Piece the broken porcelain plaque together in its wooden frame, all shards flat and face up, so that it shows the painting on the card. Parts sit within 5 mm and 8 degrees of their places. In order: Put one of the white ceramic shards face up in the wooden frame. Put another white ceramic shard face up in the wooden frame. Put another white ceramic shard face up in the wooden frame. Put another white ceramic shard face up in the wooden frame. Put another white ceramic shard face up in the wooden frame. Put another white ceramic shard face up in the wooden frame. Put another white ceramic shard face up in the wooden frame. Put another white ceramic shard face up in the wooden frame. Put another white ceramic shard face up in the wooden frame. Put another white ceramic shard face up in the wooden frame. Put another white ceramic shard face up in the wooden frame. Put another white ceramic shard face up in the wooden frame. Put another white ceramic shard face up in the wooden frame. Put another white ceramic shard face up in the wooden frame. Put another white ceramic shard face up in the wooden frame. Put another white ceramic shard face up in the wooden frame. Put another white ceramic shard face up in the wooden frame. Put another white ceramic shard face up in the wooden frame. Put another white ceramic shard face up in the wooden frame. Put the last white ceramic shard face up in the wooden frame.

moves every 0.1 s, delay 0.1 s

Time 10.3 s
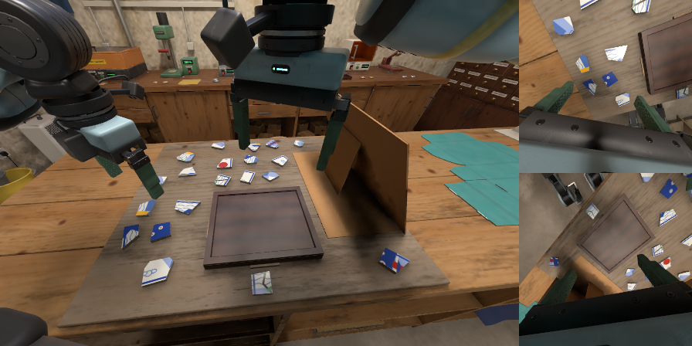C541 R507546299500600501417500555110e577513274 L442562310501600500582500442110e376531280 E510541

R506537460499543500500e524502494 L522500528500546501500
R506533464499539500500 L523500528500548501500e525495520
R505526471500531501500 L524500529500549501500e526492518
R503516483500519501500 L524499530500550501500e528494518
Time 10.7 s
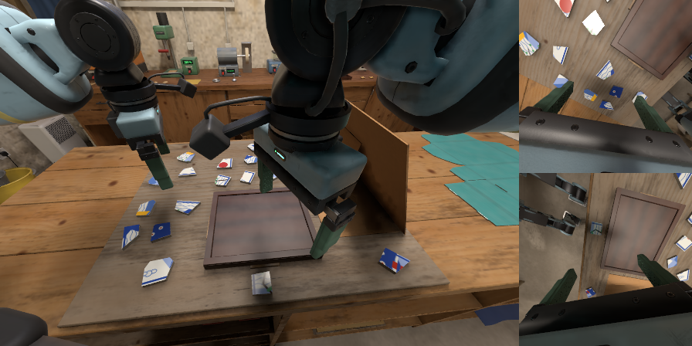C541 R509559285500600500455500589110e584513272 L451562320501600500533499406110e384530287 E510541

R501506493499508500500 L524499530500550501500e531498519
L524499530500550501500e531502518
R500500500500500500500 L524499530500550500500e533500517
L524499530500550500500
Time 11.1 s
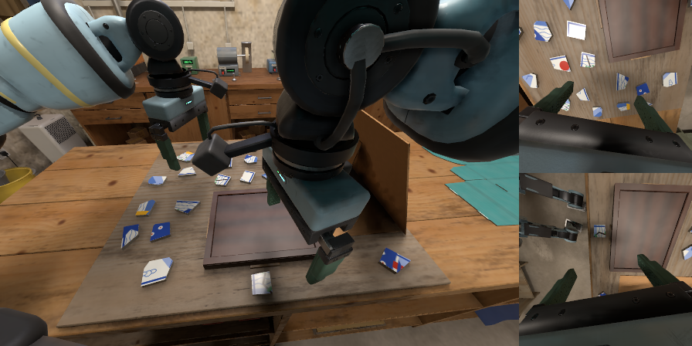C541 R510561282500600500466500594110e586513271 L461561333500600499460499408110e397529295 E510541

L524500530500550501500
L521500526500544501500e531495509
L516500520501534500500e522489504
L509499513501520500500
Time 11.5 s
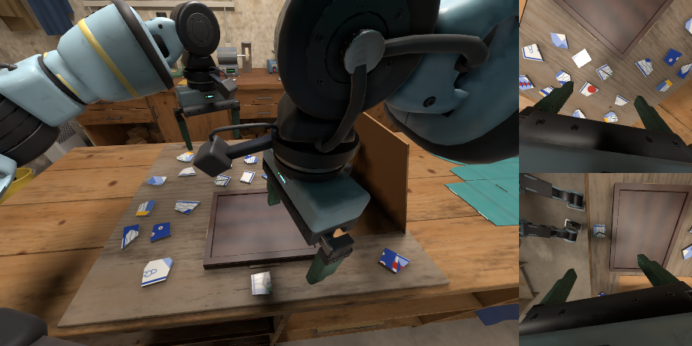C541 R510561282500600500466500594110e586513271 L471561345500600499411499454110e412528301 E510541

L503499505501509500500
hold
hold
L498500501
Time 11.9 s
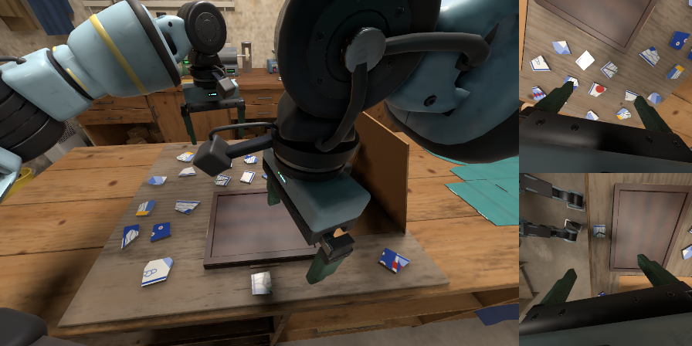C541 R510561282500600500465500594110e586513271 L472561347500600500406500466110e415526301 E510541

L490500504
L479500507501500500500
L466500511
L457500515500500500500
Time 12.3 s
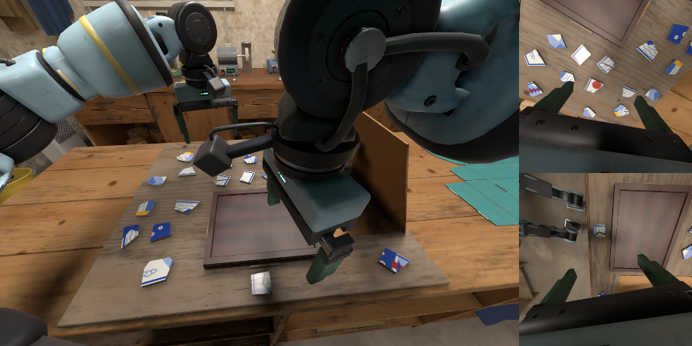C541 R510561282500600500465500594110e586513271 L466561350500600501406500466110e412527301 E510541

L453500516499500500500e480501494
L454500516e482498493
L462499513
L473500509
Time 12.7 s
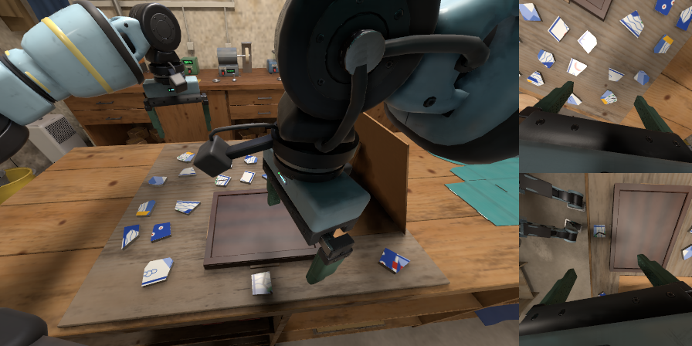C541 R510561282500600500465500594110e586513271 L447561356500600500406501466110e404527298 E510541

L486499504
L495500501499500501500
L500500500
L501500500500500500500
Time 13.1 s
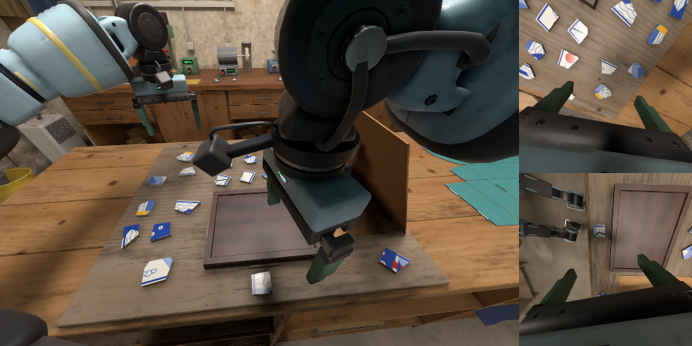C541 R510561282500600500465500594110e586513271 L441561358500600500406500466110e401528297 E510541

hold
L500500500
L502500501
L511500502
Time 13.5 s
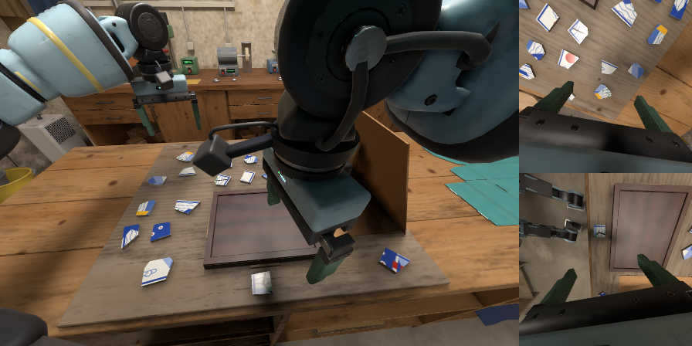C541 R510561282500600500465500594110e586513271 L441561358500600500406500466110e402528297 E510541

L523500502501500500500
L537500503
L547500504
L552501505e543495511
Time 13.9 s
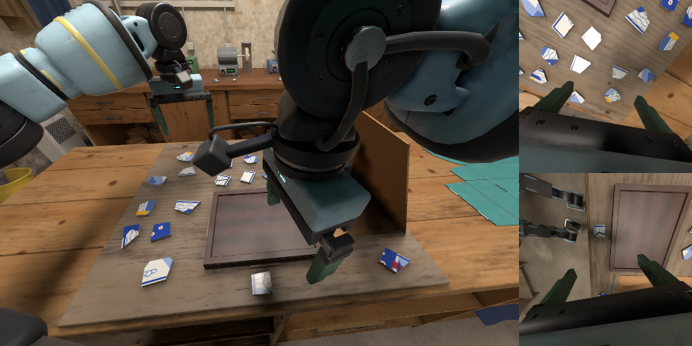C541 R510561282500600500465500594110e586513272 L453560359500600501406500466110e408528299 E510541

L553501505e545495508
L552499505e549495506
L550499504
R500500500 L542500503500500500500
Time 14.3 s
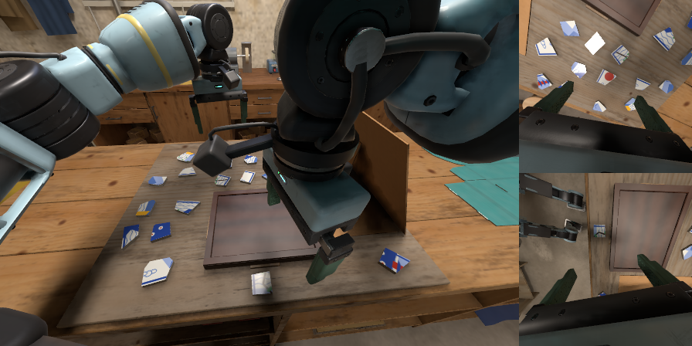C541 R510561282500600500465500594110e586513271 L476560361500600500406500466110e427526303 E510541

L530500503
L515500502
hold
hold
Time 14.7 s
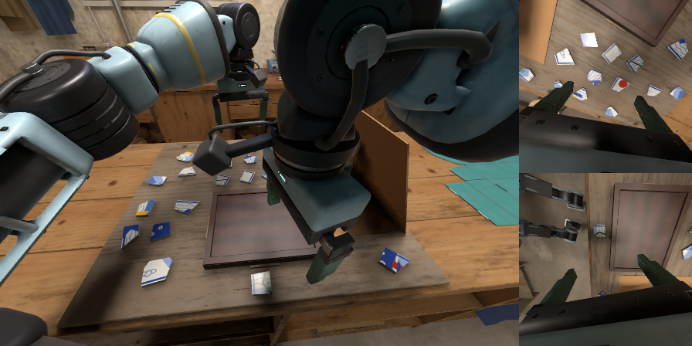C541 R510561282500600500465500594110e586513271 L486560362500600500406500466110e442525303 E510541

hold
R509492500
R520483500
R531473499
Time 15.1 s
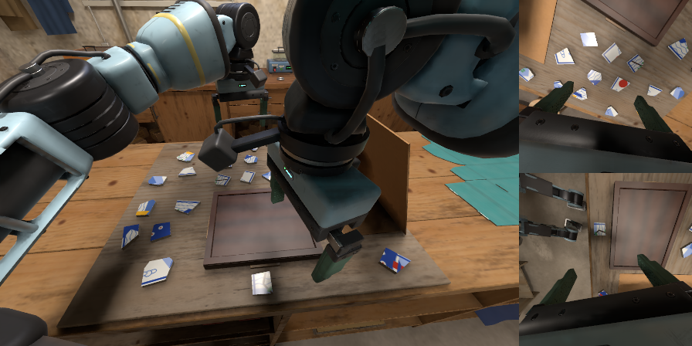C541 R512559282500600500466500594110e588513271 L486560362500600500406500466110e442525303 E510541

R539466498
R543463498
R543463499500501500500e530492475
R541463499498507505500e533495472
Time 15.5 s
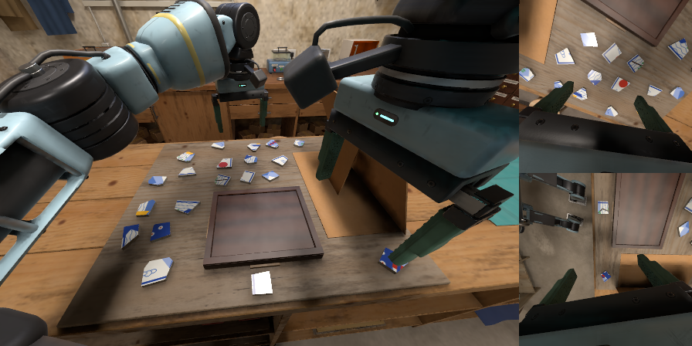C541 R529544281499600500466500594110e600510263 L486560362500600500406500466110e442525303 E510541

R540462498496514511500
R540462498496517514500
R540463499497517515500
R539463502498517516500
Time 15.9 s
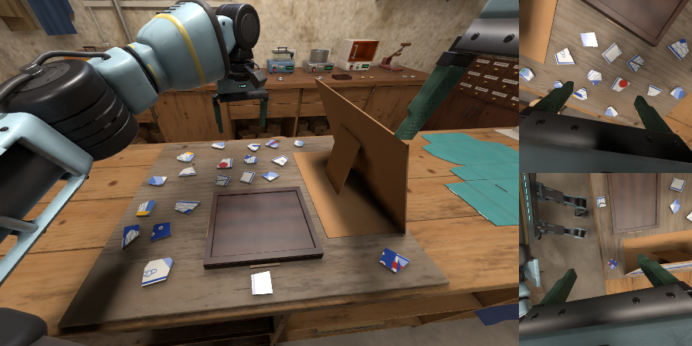C541 R549526281479598498488500599110e617511247 L486561362500600500406500466110e442526303 E510541

R540464505499517515500
R541466510500517515500e518504475
R541468514501517515500
R541472521503517515500
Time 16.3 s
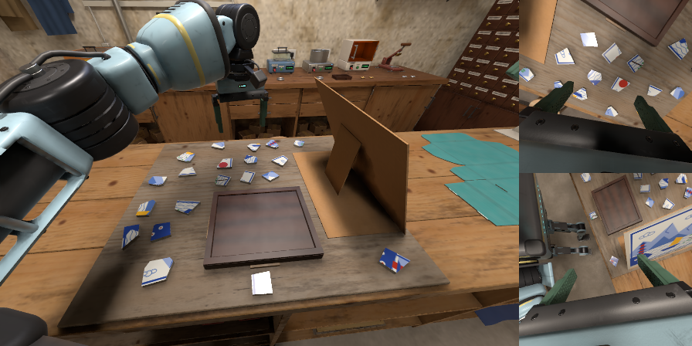C541 R564513284460592504511500599110e624513239 L486561362500600500406500466110e442526303 E510541

R541477529504517515500
R541482536504517515500
R540485540505517514500
R539487542506517514500
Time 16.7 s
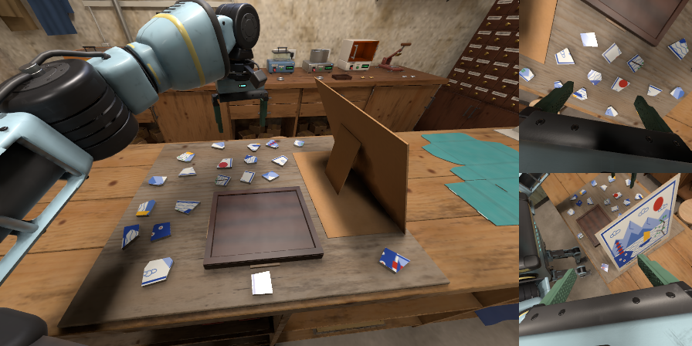C541 R584502299442578524538500592110e628517235 L486561362500600500406500466110e442526303 E510541

R537488542507516513500e500502501
R531491535507514510500
R522493525506510507500
R511496514503506504500
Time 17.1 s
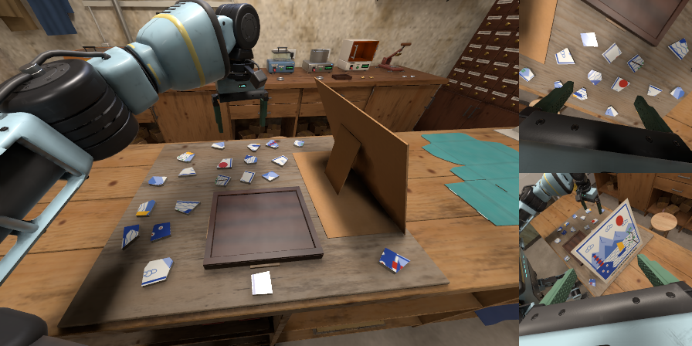C541 R598498313437565542556500583110e628517236 L486561362500600500406500466110e442526303 E510541

hold
hold
hold
L491502493500499500500
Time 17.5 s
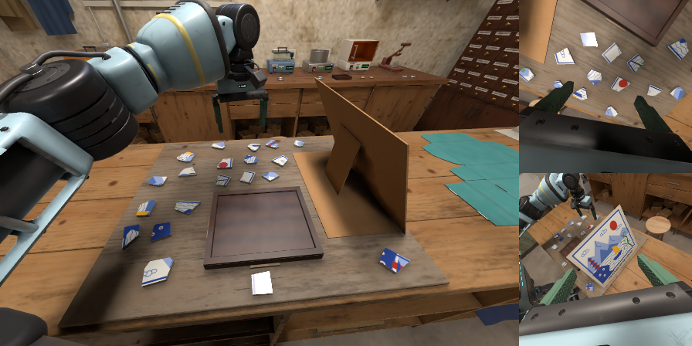C541 R599498314437564544558500582110e628517236 L486561362500600500406500466110e442526303 E510541

L480505485501498500500
L468508477501498500500
L463509471500498500500e440505495
R500500500 L459509467499498499500e439504490
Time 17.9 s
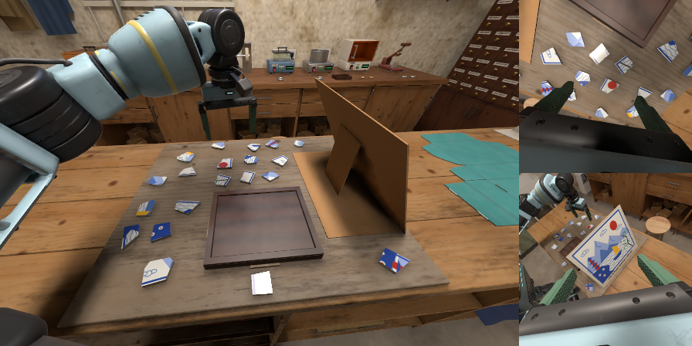C541 R599498314437564544558500582110e628517236 L477563355499600502407500463110e427527303 E510541

L456510465499497499500
L454510464499497500500
L453511463499497500500
L453511463499497500500
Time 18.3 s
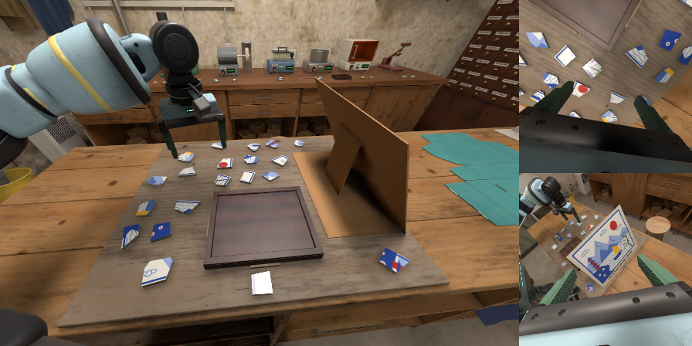C541 R599498314437564544558500582110e628517236 L456568338500600502409500459110e395531295 E510541

L453511464499497500500
L454510464498498500500e454508466
L454510463498498500500e455508461
L461509468499498500500
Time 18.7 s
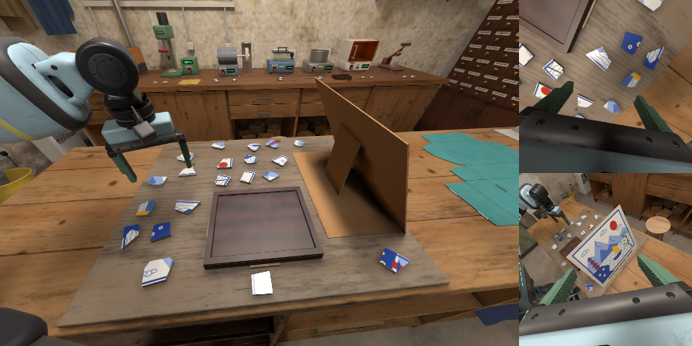C541 R599498314437564544558500582110e628517236 L436572323500600501410500456110e375536280 E510541

L470507476499498500500
L482504486
hold
hold
